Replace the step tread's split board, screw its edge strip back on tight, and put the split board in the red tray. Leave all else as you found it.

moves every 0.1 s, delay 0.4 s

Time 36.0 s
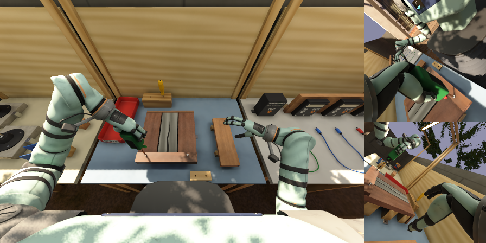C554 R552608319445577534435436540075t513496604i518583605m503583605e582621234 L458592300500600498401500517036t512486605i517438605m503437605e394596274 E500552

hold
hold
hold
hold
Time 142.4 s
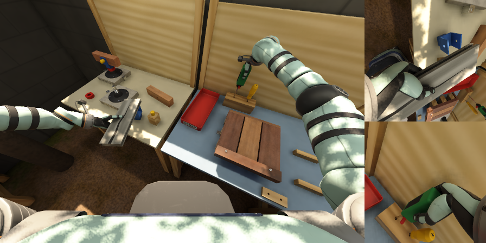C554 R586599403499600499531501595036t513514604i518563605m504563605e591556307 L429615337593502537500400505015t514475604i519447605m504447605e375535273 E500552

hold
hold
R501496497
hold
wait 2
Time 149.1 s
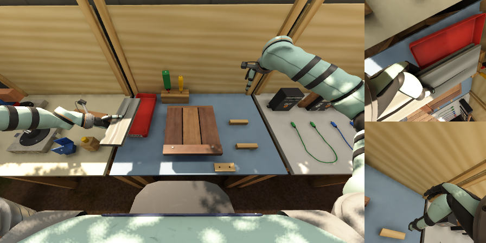C554 R576589371499600499531501595071t512497605i518581606m503581606e614553290 L428615337593502537501400505015t513475604i519447605m504447606e374535273 E500552

L506503514501500508500
L508510528502500515500
L509512534502501517500
L509512535503501518500
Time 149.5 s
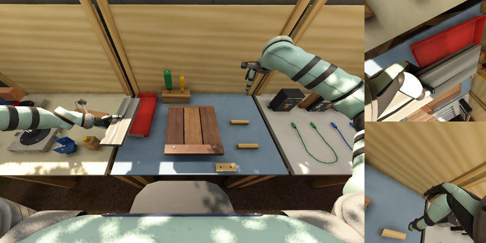C554 R577588371499600499532501595071t512497605i518581606m503581606e616553290 L429615337593502537500400504015t513475604i519447605m504447606e376535274 E500552

L510512534503500518500
L510511534503500518500
L510511534503500518500
L510511534503500518500
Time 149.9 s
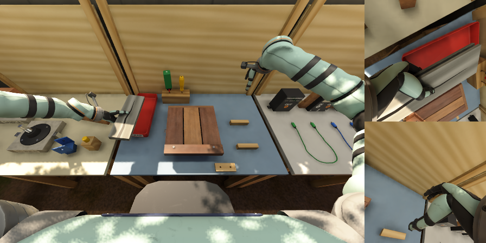C554 R577588371499600499532501595071t512497605i518581606m503581606e615553290 L432621349591520536521402502015t513475604i519447605m504447606e382534283 E500552

L510512534503500519500
L509511532503500518500
L506505519503500511500
L503499506
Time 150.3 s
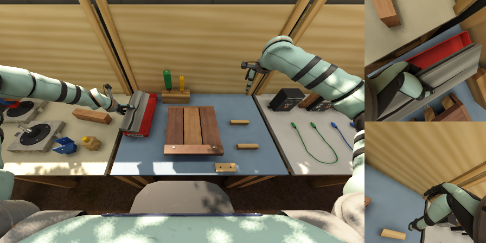C554 R577588371499600499531501595071t512497605i518581606m503581606e615553290 L435628364583541537545411498015t513475604i519447605m504447606e397532298 E500552

hold
L498497498500499500500
hold
L499499499t506472487
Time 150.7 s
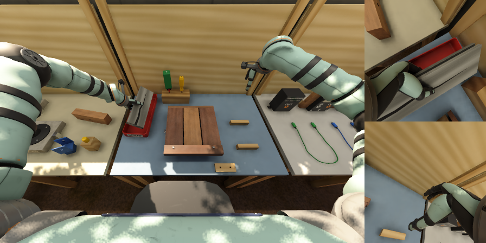C554 R577589371499600499531501595071t512497605i518581606m503581606e615553289 L438633375574556538562422495015t513475604i519447605m504447606e414533308 E500552

L499506498499499500500
L499513498498498500500
L499516498499498500500e497520501
L500517497e496522501
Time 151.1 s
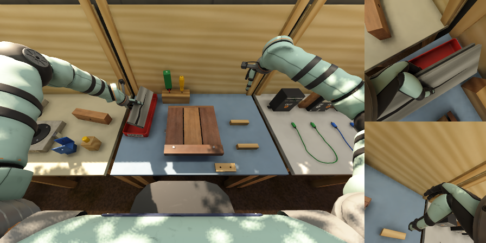C554 R577588371499600499531501595071t512497605i518581606m503581606e616553290 L438633375573556539562422495015t513475604i519447605m504447606e416533309 E500552

L500516498e501519501
L501514498e505518503
L502510498e503515502
L503507498e503511501
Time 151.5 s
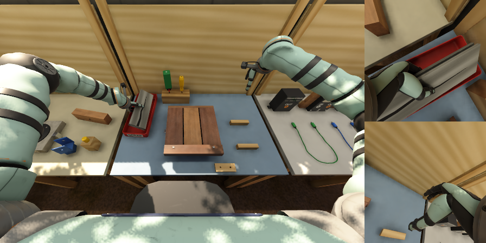C554 R577588371499600499531501595071t512497605i518581606m503581606e615553289 L437640375572557539562422498015t514475604i519447605m504447606e415538309 E500552

L502503498
hold
hold
hold
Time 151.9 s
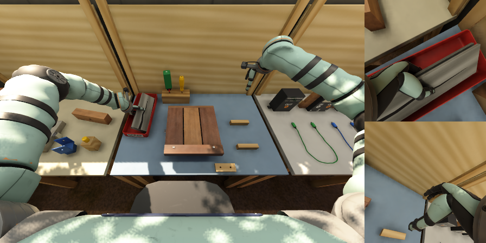C554 R577588371499600499531501595071t512497605i518581606m503581606e615553289 L438646375573557539562422498015t514475604i519447605m504447606e416545310 E500552

hold
hold
L499497499
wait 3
L499500499500500503500t503485495i498512496m500505498
L497502499500500506500t501500500i500501500m500501500
